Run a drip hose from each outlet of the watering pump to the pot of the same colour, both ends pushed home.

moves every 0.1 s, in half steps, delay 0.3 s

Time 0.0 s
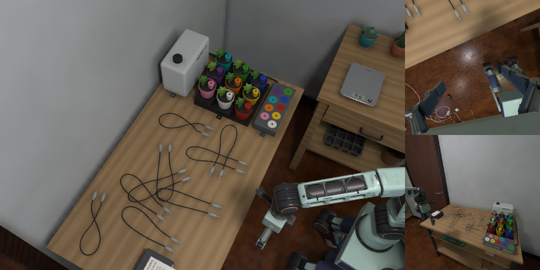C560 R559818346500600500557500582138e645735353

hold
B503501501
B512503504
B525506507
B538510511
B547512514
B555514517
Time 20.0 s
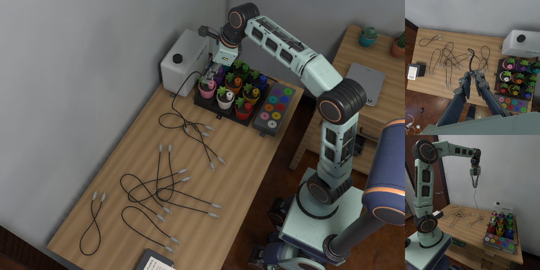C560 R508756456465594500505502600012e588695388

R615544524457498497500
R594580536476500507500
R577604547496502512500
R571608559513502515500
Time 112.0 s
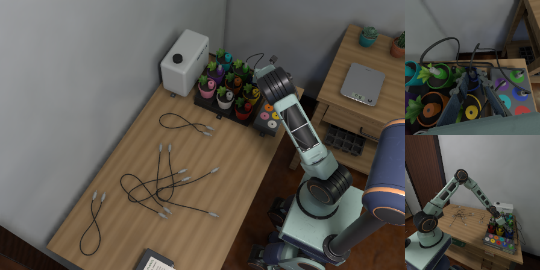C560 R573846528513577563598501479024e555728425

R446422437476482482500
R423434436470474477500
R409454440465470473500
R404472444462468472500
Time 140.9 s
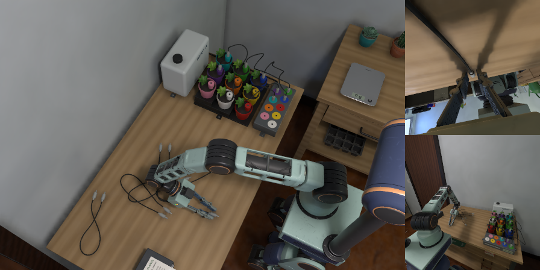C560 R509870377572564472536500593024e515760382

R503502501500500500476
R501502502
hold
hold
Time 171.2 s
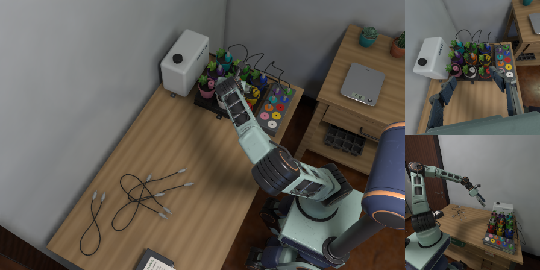C560 R531793474514577562598500478089e545714349

B500534500
B500536500
B500536500
B500535499
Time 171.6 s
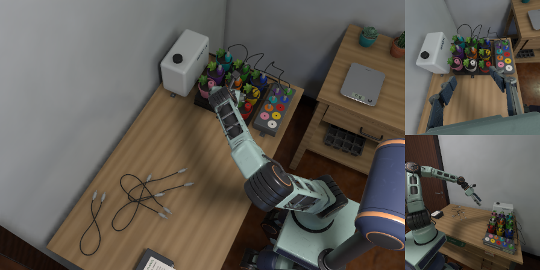C560 R525793463514577562598500478089e539714338

B500534499
B500532500
B500529500
B500526500
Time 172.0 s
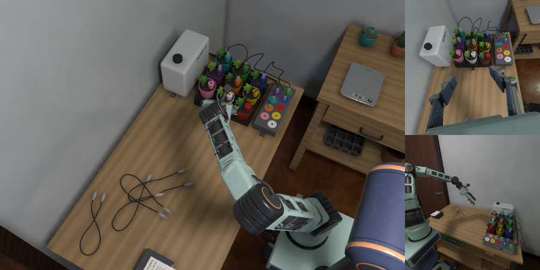C560 R518793450514577563598500478089e532714324

B500521500
B500516500
B500510500
B500505500
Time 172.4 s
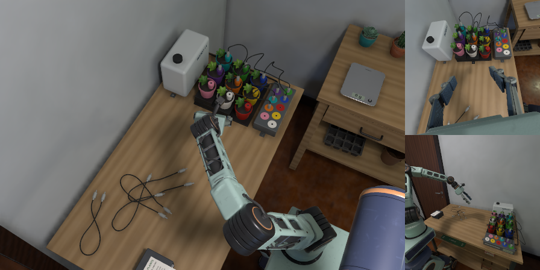C560 R513793438514577563597500478089e526714313

hold
hold
hold
hold
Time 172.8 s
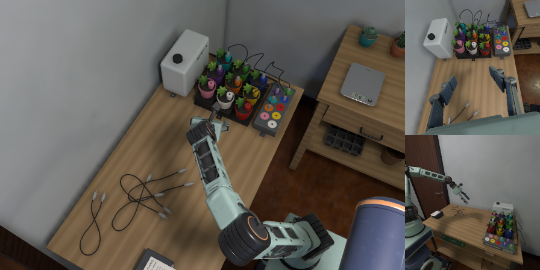C560 R510793434514577563597500478089e524714308

R492504496499490491460
R483512490497478481460
R466526477495466467460
R450538469494456458460
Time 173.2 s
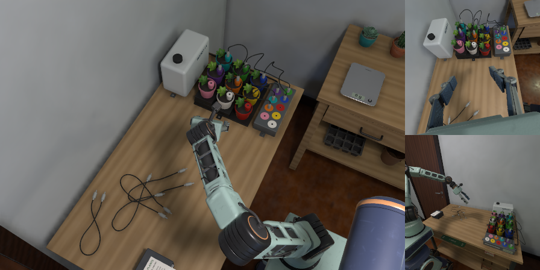C560 R510793434514577562597500478089e524714309

R441546462490452453460
R440548461489452452465
R442546464490454453500
R441548462490454456500
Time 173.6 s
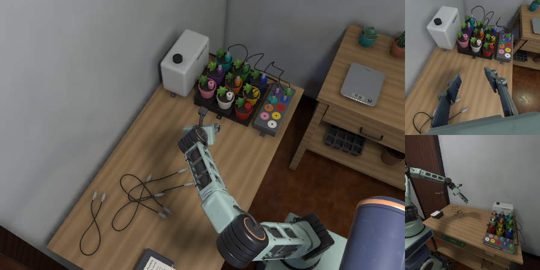C560 R504798430516576563598478502059e522716307

R440548461490454456500
R439548459488454457500
R440548461489456459500
R441548462488454460500
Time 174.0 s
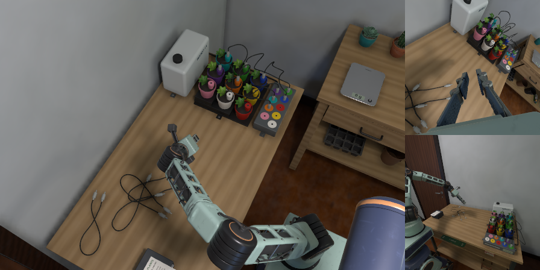C560 R491809422520574564577448536024e517721306

R440548461488454460500
R440548461488454460500
R440548461489454459500
R440548461488456457500
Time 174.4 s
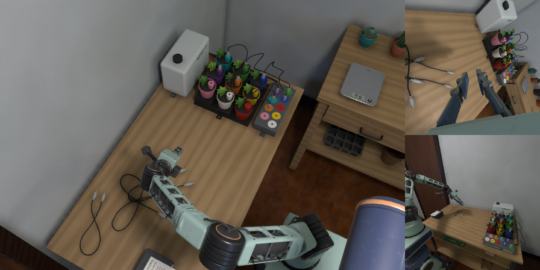C560 R477819413522573564540433563024e511727307

R440548461487456456500
R438550462485454457500
R440550461485454457500e468550514
R441548462487456456500
